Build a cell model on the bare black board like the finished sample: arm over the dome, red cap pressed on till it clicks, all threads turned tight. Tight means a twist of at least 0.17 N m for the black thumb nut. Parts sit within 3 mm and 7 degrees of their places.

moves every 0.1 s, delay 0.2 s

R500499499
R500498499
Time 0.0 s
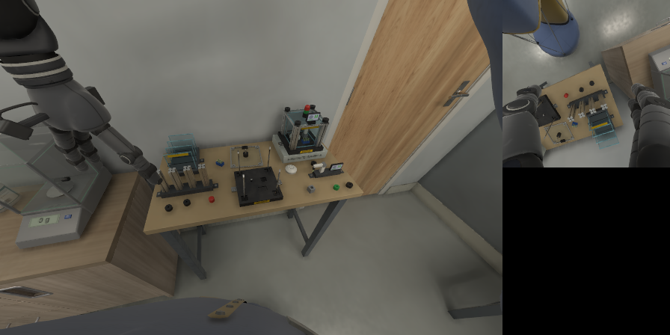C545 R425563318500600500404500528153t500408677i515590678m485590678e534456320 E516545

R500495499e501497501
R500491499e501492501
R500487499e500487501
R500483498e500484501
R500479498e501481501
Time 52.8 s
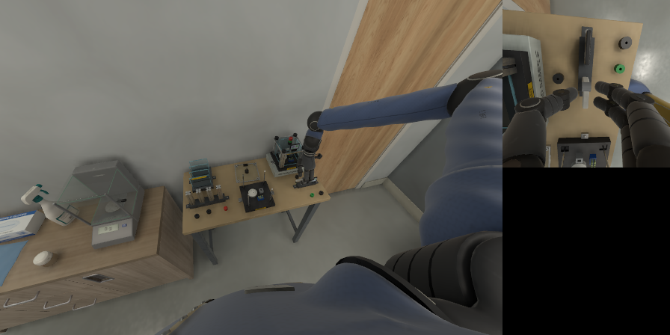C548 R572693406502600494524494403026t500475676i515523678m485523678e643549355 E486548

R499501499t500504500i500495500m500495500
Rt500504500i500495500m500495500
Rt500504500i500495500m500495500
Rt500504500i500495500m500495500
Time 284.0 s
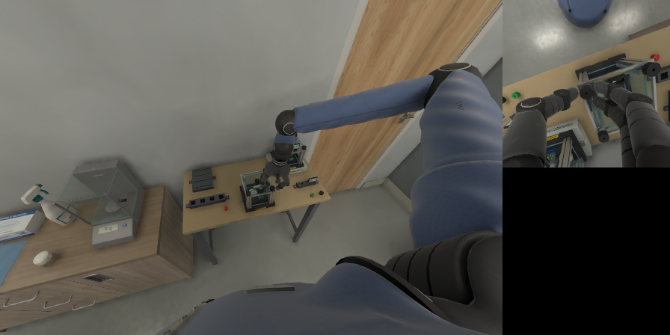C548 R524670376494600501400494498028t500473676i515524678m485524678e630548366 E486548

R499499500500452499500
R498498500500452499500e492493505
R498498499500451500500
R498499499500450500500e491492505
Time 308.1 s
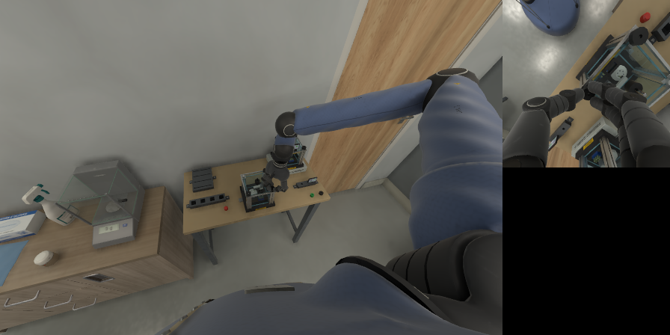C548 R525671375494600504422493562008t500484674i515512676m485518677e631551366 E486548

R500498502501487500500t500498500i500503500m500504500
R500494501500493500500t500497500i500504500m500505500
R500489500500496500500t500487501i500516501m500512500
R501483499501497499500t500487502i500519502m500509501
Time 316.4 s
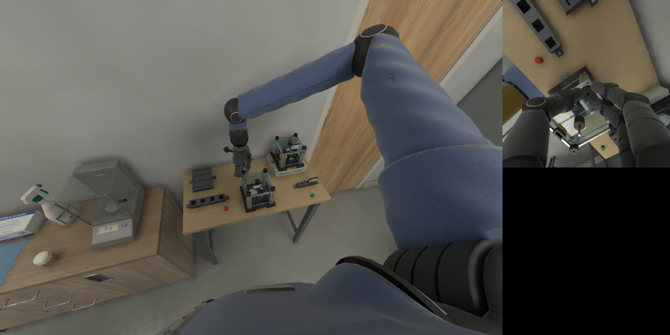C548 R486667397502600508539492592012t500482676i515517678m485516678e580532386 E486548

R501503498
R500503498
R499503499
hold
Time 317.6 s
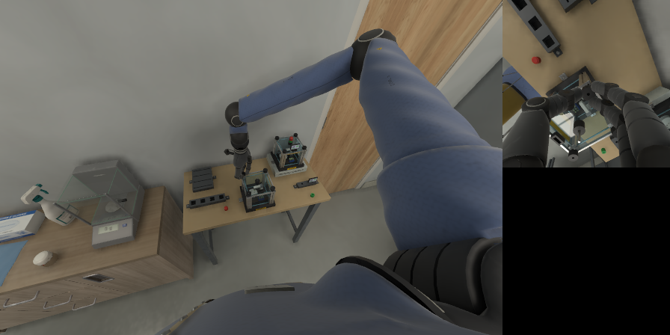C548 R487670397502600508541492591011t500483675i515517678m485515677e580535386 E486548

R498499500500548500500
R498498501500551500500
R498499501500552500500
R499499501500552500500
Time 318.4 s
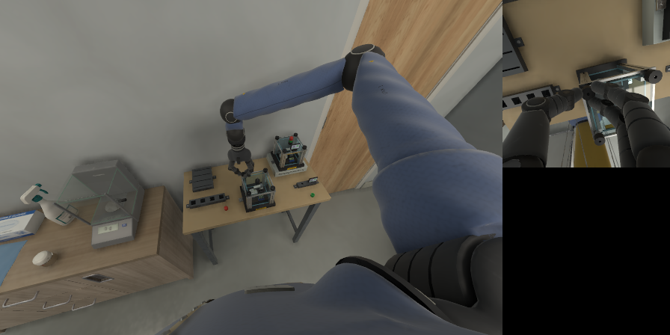C548 R486669398507600500597493475011t500483675i515517678m485515677e579543387 E486548

R501499501500552500500
R501499501500553500500
R501499501500553500500
R502498500500552500500e514513497
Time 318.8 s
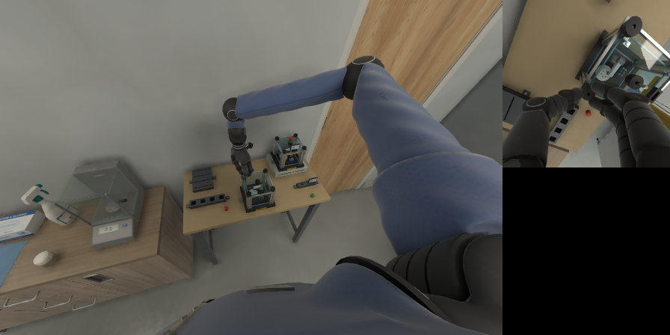C548 R486671398504600495552494415011t500483675i515517678m485515677e584552386 E486548

R502499500501551501500
R502499499501550501500
R502498499500551500500e515514495
R502499499500550500500
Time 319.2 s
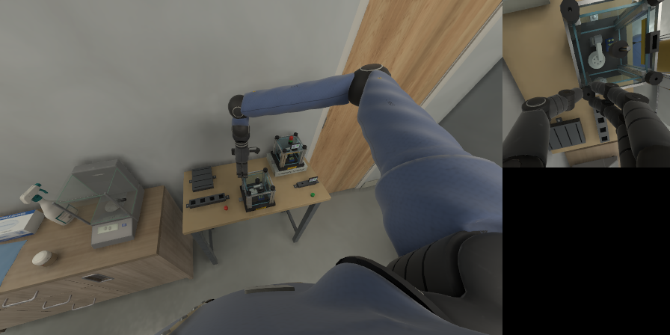C548 R487669399498600494479494402011t500483675i515517678m485515677e590556385 E486548

R501499498500550500500
R501499497500548501500e514511495
R501499497500548501500
R501499497500548500500
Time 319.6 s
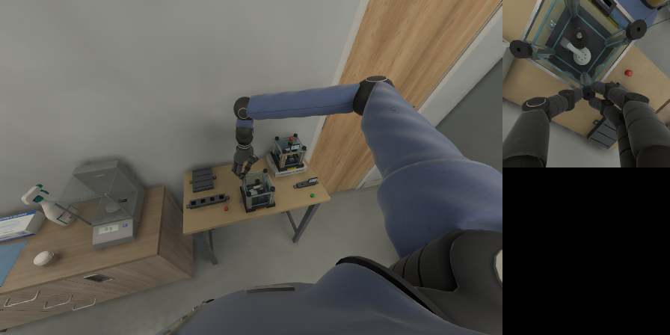C548 R488671399494600496419493441011t500483675i515518678m485515678e596562383 E486548

R500499497500547500500
R500499497500547500500e506509497
R499499497500547500500
R499499497500546500500
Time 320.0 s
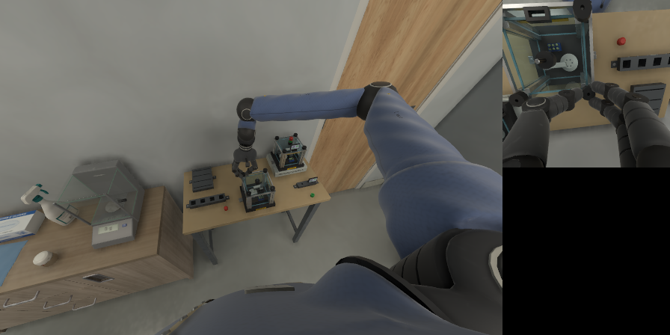C548 R488670398492600501401492507011t500483675i515518678m485515678e599566381 E486548

R499499497500545500500e498505500
R498499497501545500500e495490503
R498499497501543500500e493486504
R499499498500531500500
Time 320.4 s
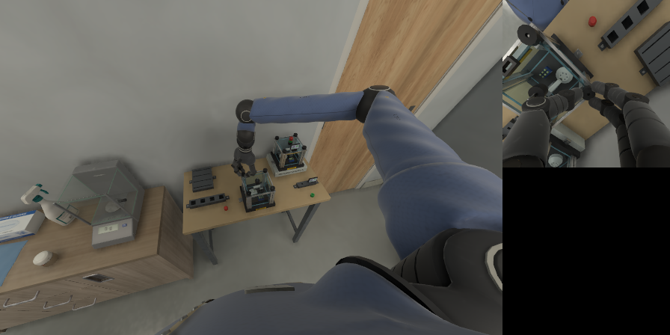C548 R488670397494600506426491567011t500483675i515518678m485515678e597566382 E486548

R499499498500514500500
hold
hold
R499498499t500514494i500487495m500490496e502497500
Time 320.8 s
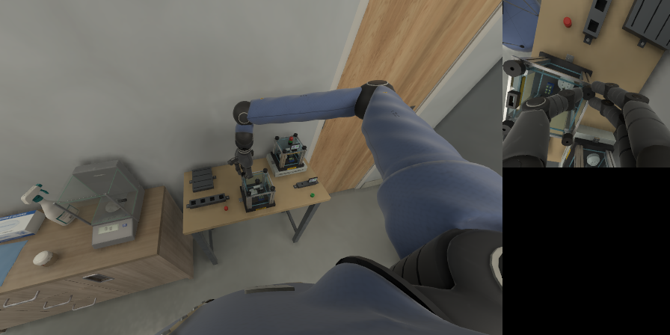C548 R488671397495600508447491585011t500483675i515518678m485515678e596565382 E486548

R499497499500497500500t500503499i500497499m500498499e500489501
R499496500499483499500t500499500i500501500m500501500e498482502
R498496500499469498500t500498500i500502500m500502500e498483502
R498496500500460499500t500497500i500503500m500503500e499487501
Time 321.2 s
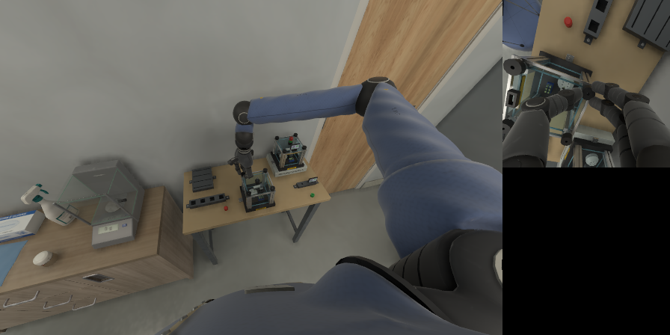C548 R488670397495600507439492579014t500481676i515519678m485516678e595560383 E486548

R499497500500455499500t500496500i500505500m500507500
R500498500500453499500t500495500m500508500
R499499500500452500500m500505500
R499499500500452500500e500492500
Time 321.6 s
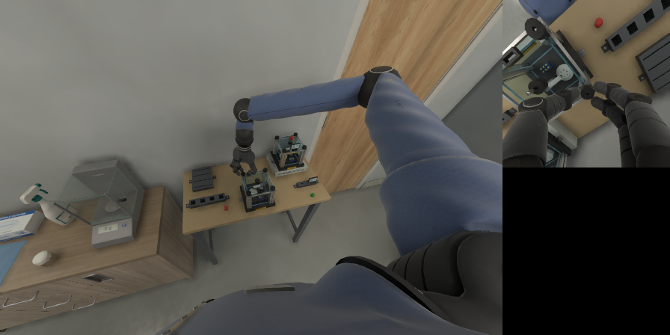C548 R487669398494600503404493528024t500476676i515523678m485522678e595555383 E486548

R500498500500453500500
R499498500500452499500
R499499499500452499500e492489503
R498498500500451500500
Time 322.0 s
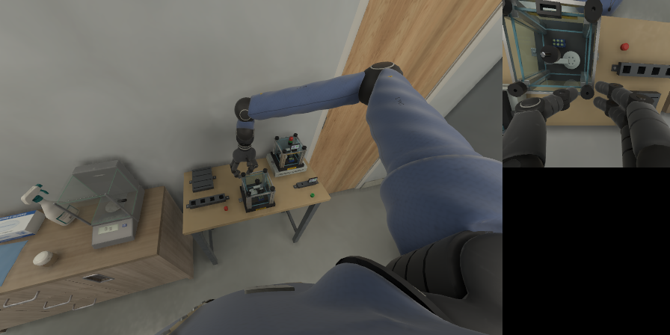C548 R487670398494600499409494459028t500474676i515525678m485524678e594552384 E486548

R498498500500450500500
R499500499500450499500e487488503
R498498499500450499500
R498498499500451499500
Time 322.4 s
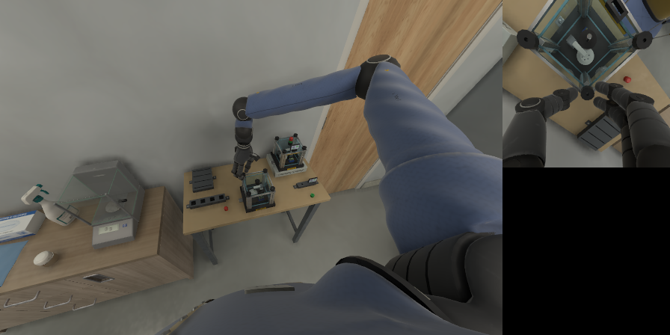C548 R487669398497600496460495409028t500474676i515525678m485524678e589545385 E486548

R498497499500449500500e485485503
R499499498500448500500
R498498499501448500500
R498500498500448499500e485485502
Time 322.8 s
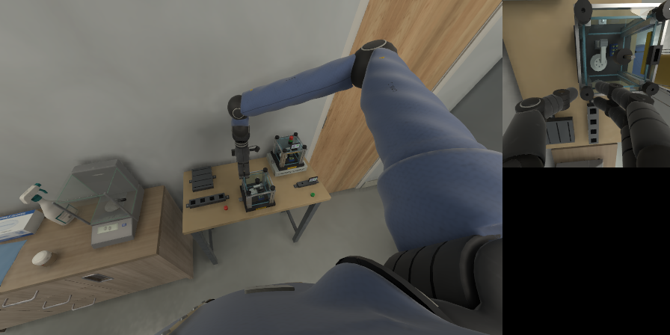C548 R487669398501600495532495405028t500474676i515525678m485524678e583539386 E486548

R498498498500449499500e487492502
R498498498500452499500
R500499497500453500500
R500498498501451500500
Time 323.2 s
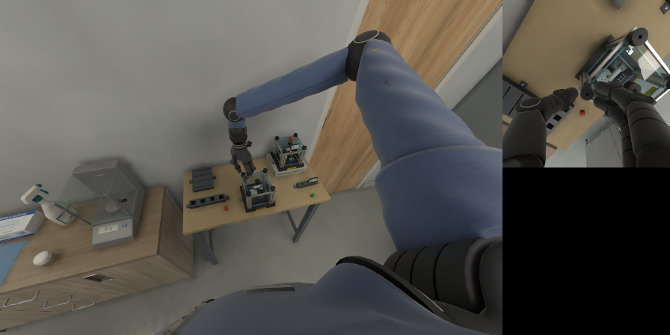C548 R486670398505600498587494452028t500474676i515525678m485524678e577535387 E486548

R499498497501449500500e492485499
R498498497500447500500
R499498497500448499500
R501498498500449499500e496486498
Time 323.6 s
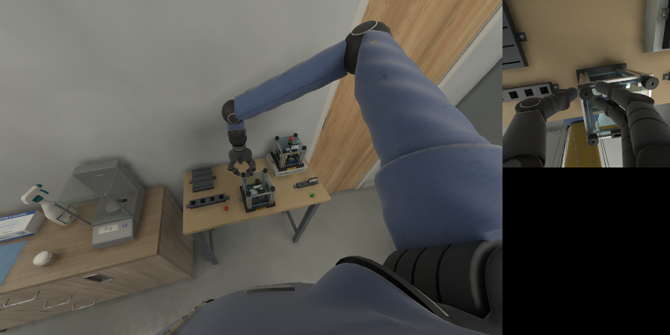C548 R486670398505600503597494524028t500474676i515525678m485524678e574529386 E486548

R500499498500450500500
R500499498500450500500
R501498498500454500500
R500498498500471500500e500491498
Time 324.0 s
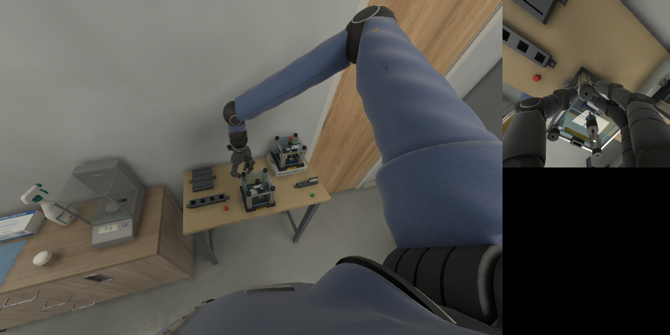C548 R487670397503600506555493583028t500474676i515525678m485524678e573522386 E486548

R500498499500489500500
hold
hold
hold
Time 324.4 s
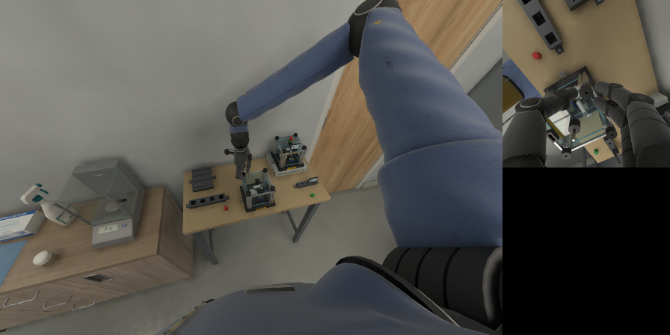C548 R487669397501600507531493595028t500474676i515525678m485524678e573519385 E486548

hold
R499499498
R499500498
hold
R500499499
hold
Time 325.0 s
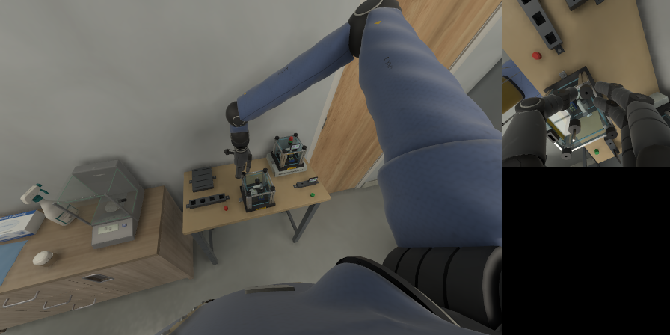C548 R487670397501600507532493595028t500474676i515525678m485524678e573520385 E486548

hold
R498500497t500507501i500494500m500492501
Rt500511501m500490501
R498500497500501500500t500506500i500494500m500495500
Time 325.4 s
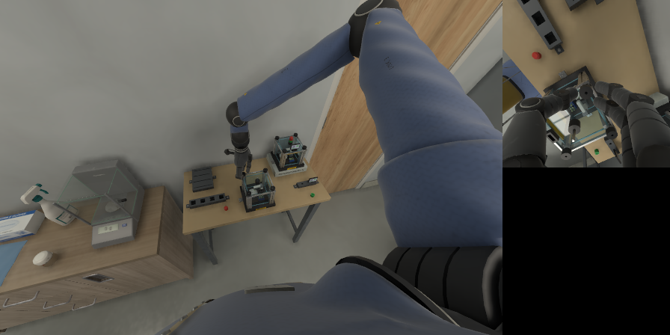C548 R487670397501600507532493595028t500474676i515524678m485524678e573520385 E486548

R499499498500502500500t500500499i500494499m500495499
R499499499500503500500t500505498i500497499m500496498
R499499499500506500500t500511496i500494497m500491497
R498499499500522500500t500516494i500491496m500489496
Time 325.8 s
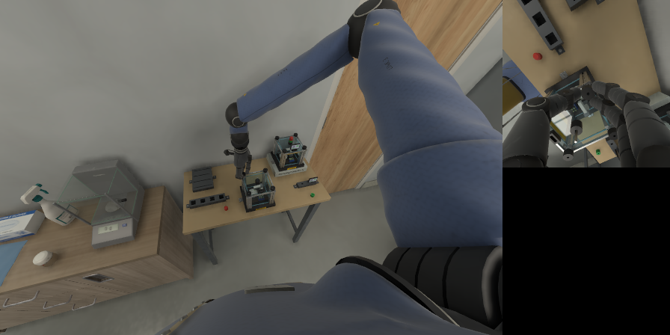C548 R487670397501600507533493594016t500479677i515519678m485517679e572520385 E486548

R498499500500539500500t500517494i500489496m500488496
R497498500500548500500t500517493i500488496m500488495
R497498501501551500500t500519492i500487495m500487495e500516503
R498499501501552500500t500520492i500486495m500486495
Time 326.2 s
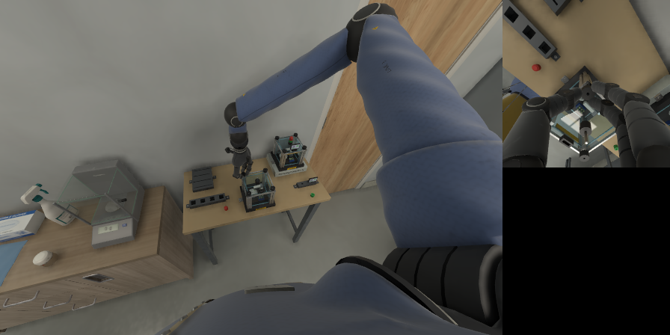C548 R486670397503600505567494574012t500482677i515518678m485515678e573525386 E486548

R498498502500553500500m500486494
R499498502500552500500t500519492e506518502
R500499502501553500500t500518493m500487495
R500499502501553500500t500517493i500488495e511515500
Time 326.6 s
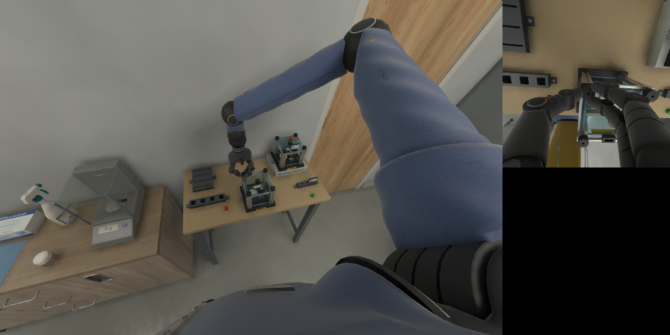C548 R486670397505600501600495507012t500482677i515518678m485515678e575532387 E486548

R500499502500553500500t500516493m500488495
R501498502500552500500i500488496
R501498501500553500500m500489496
R501499501500553500500e516516498
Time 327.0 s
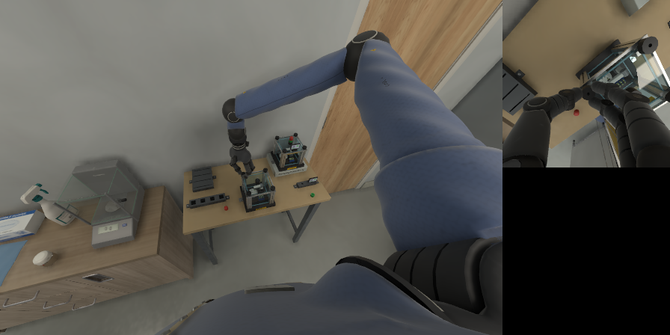C548 R486670398504600497576495435012t500482677i515518678m485515678e580538387 E486548

R502499500501551500500
R502498499501551500500
R502499499500551500500e516517497
R502499498500550501500
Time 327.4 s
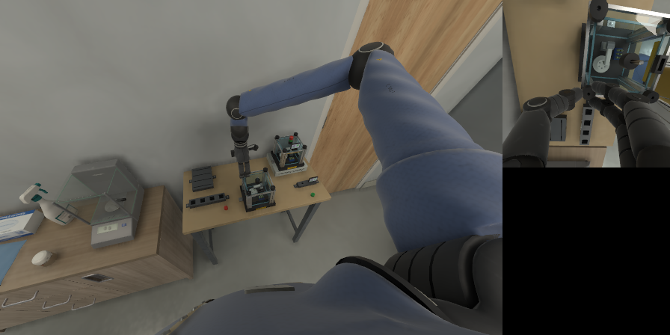C548 R486669399500600495510496401012t500483676i515518678m485516678e586544386 E486548

R501499498500549500500
R501499497500549500500
R501499497500549500500
R501499496501548500500e510510497
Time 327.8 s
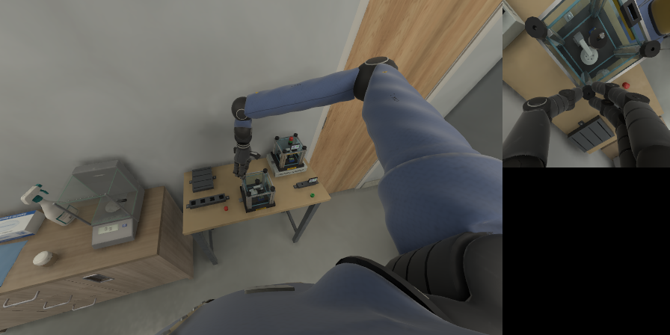C548 R487670399496600496441495420012t500483676i515519678m485516678e592552384 E486548

R500499496500549500500t500515494i500487495m500488495e509506497
R500498496500549500500e508509497
R499498496500548500500e505510498
R499499496500547500500e502511499
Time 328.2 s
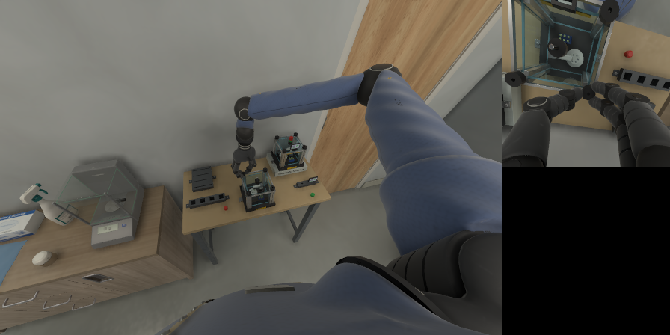C548 R488670398494600500403494478012t500483676i515518678m485515678e595555383 E486548

R498498496500547501500e501510499
R498498496500547501500e501509499
R498499497501546500500e498510500
R497498497500542500500
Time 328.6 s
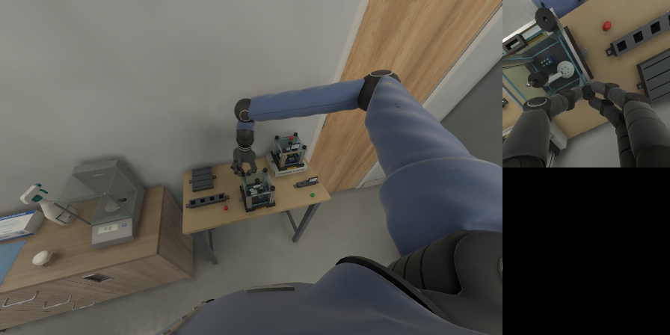C548 R488670397494600504411493546012t500482677i515518678m485515678e596559383 E486548

R497498497500526500500
hold
hold
Rt500514494i500488496
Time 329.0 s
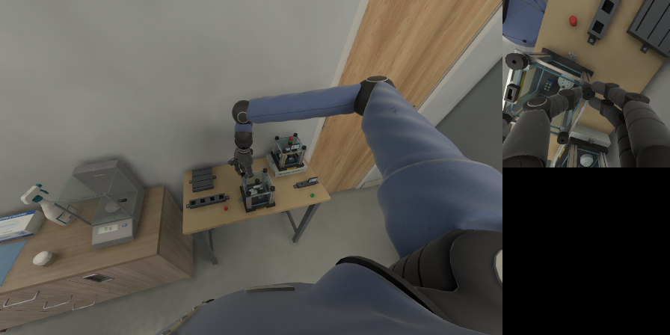C548 R487670397496600506443493582012t500482677i515518678m485515678e594562383 E486548

Rt500507497i500494498m500494498e501494500
R498496499500497500500t500499500i500501500m500501500e500485501
R498496499500482500500t500498500i500502500m500502500e500480501
R498496500500467500500t500498500i500503500m500503500e503484500
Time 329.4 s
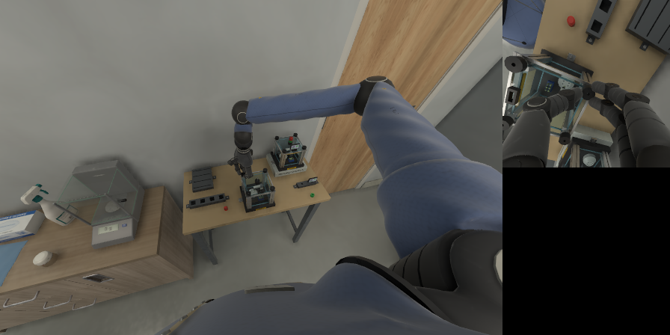C548 R487671397496600506443493582013t500482677i515519678m485516678e594560383 E486548

R498496500500457500500t500497500i500504500m500504500
R499498500500454500500t500495500i500505500m500508500e504491499
R500498501500452500500t500495499i500503500
R500498501500453500500m500504500
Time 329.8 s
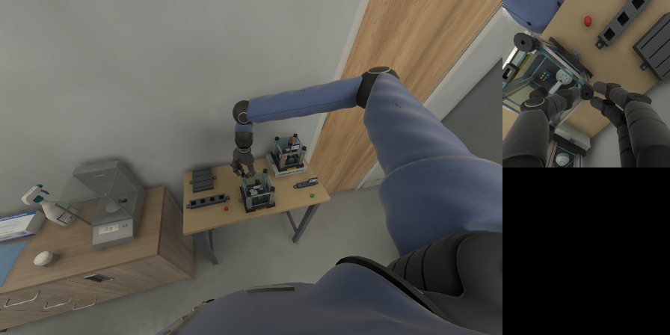C548 R487670397494600504411493545021t500477677i515522678m485519678e594554384 E486548

R500498500500453499500t500499500
R499499500500452499500e494490502
R498498500500452500500
R499498499500451500500e493486502
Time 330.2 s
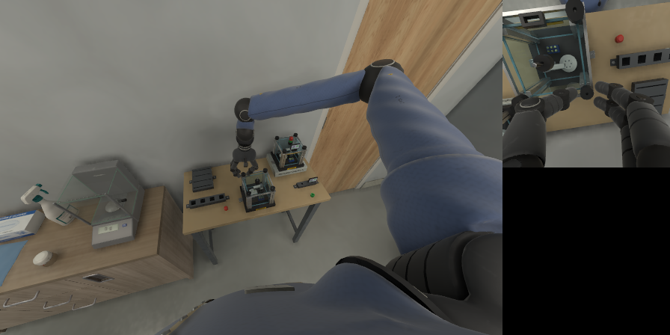C548 R487669398494600500403494478029t500473677i515524678m485525678e593549384 E486548

R499498499500451500500
R498499500500451499500
R498500499500450499500e487489503
R498498500501450500500
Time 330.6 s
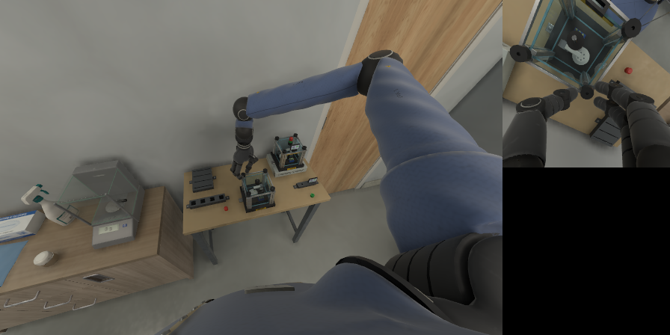C548 R487671398496600496441494419029t500474677i515524678m485525678e588545385 E486548

R499498499500450500500e486484502
R498497499500451499500
R498498498500453499500e487496503
R498499498500453500500
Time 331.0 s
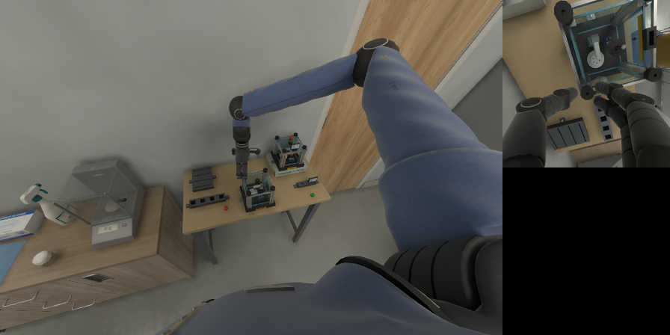C548 R487669398500600495510495401029t500474677i515524678m485525678e582536386 E486548

R499499498500451500500
R499499498501449500500e485484500
R498497498501448500500
R499498497500447499500
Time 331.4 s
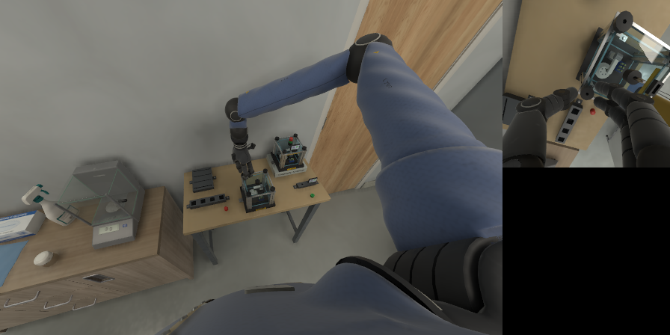C548 R486670398504600497572495431029t500474677i515524678m485525678e577534386 E486548

R498498497500447499500
R499499497500448499500e490486500
R500498498500448500500
R500498498500449500500e494485498
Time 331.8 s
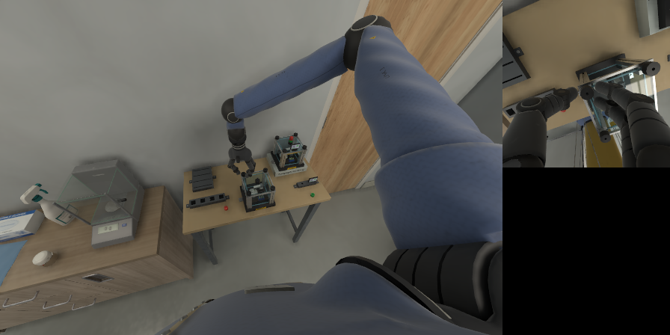C548 R486669398506600501600494502029t500474677i515524678m485525678e572525386 E486548

R501499497500449500500
R500498497500450500500e496486497
R500498499500450500500
R500498498500455500500
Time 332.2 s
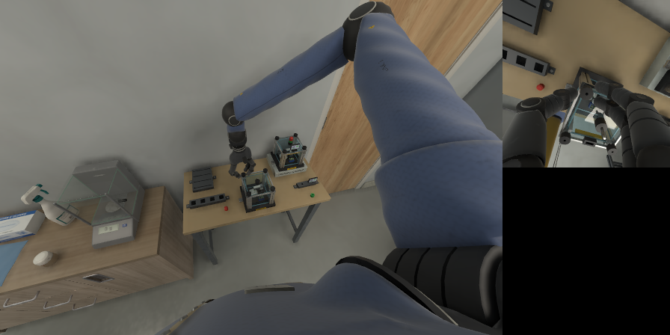C548 R487670397504600505572493569029t500474677i515524678m485525678e570519385 E486548

R500498498500473500500
R500499499500490500500
hold
hold
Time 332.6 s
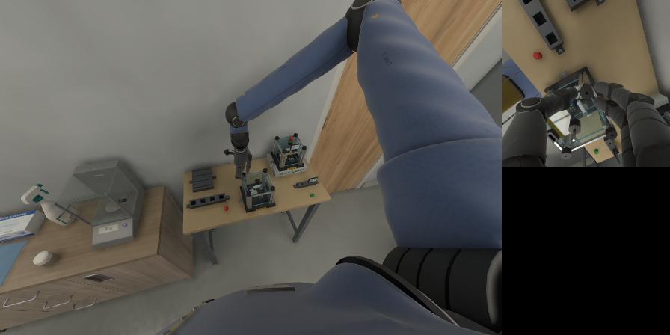C548 R487670397501600507528493596029t500474677i515524678m485525678e570516385 E486548

R499500498t500506500i500495500m500494500
R498501497t500511500i500490500
R498501497501501500500t500506500i500495500m500494500
R499500498501502500500t500500499i500495500m500494500
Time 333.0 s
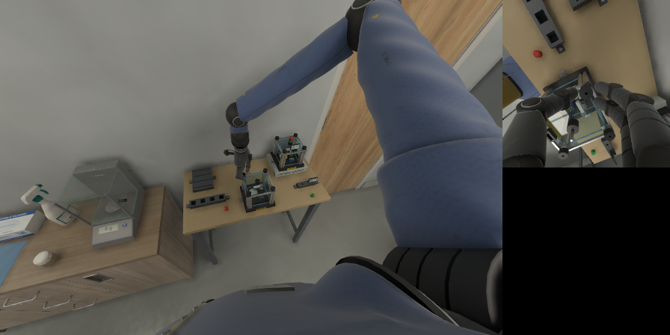C548 R487670397501600507527493596023t500477677i515522678m485522678e569516385 E486548

R499499499500503500500t500505498i500497499m500497499
R499499499500506500500t500513496i500491497m500492497e507514502
R498499499500521500500t500521492i500486494m500488494e511524504
R498499499500537500500t500523490i500483493m500484493
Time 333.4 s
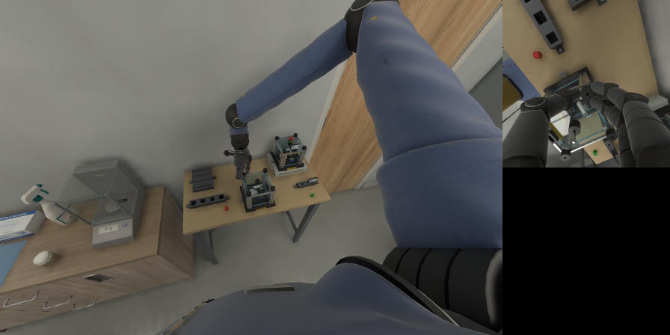C548 R486671397501600507531493595015t500480677i515517678m485518678e570518385 E486548

R498499500500547500500t500521491m500486494
R497499500500551500500t500520491
R498498501500553500500i500484494m500487495
R498498501501552500500t500519492e503516502
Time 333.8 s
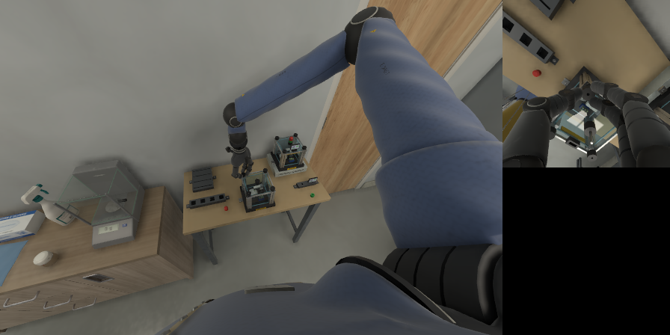C548 R486671397504600505575494565012t500483676i515517678m485517677e573527386 E486548

R498499501501551500500i500485494
R499499501500552500500t500518492m500487495
R499498501500551500500e508518501
R499499501500549500500e508510500
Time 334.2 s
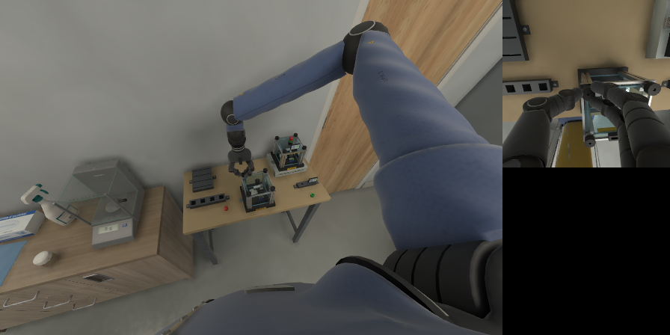C548 R486670398506600501600495495012t500483676i515517678m485517678e575534387 E486548

R500499501500549500500e508505499
R500498500501550500500
R500498500501551500500
R500499500500552501500e518519498
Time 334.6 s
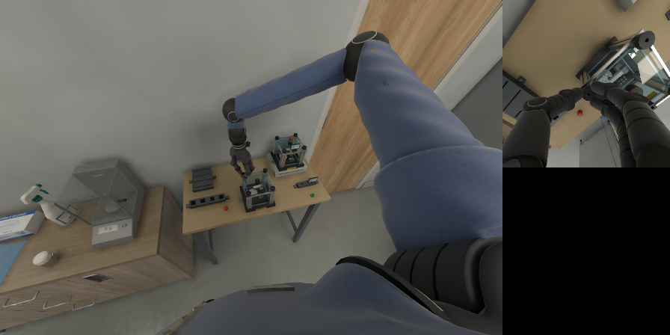C548 R486670398504600497571495430012t500483676i515517678m485517678e579536387 E486548

R500499499500552501500
R500498499500552500500e517516498
R500499499500551500500
R500499498500550501500
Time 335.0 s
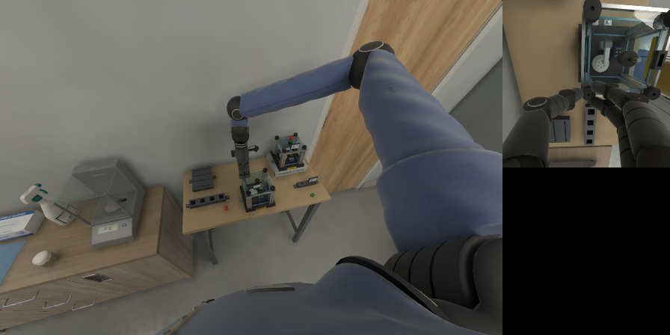C548 R486670399499600495502495400012t500483676i515517678m485517678e585544386 E486548

R500499498501549501500
R500499498501549500500
R499499498500549500500
R499498497500549501500e510508497
